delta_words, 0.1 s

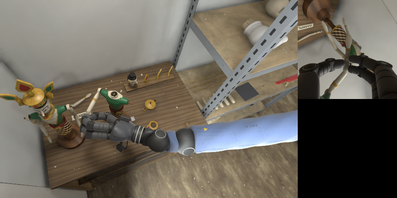R -170 573 235, -96 4 28, -23 -70 -68, 8, tips 0 -18 158, 15 12 159, -15 12 160. Base. Camera 801, 8 87 49, 100 -9 0

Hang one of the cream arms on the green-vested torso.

R right 0 open 2t500498500i500502500m500502500 B500500500
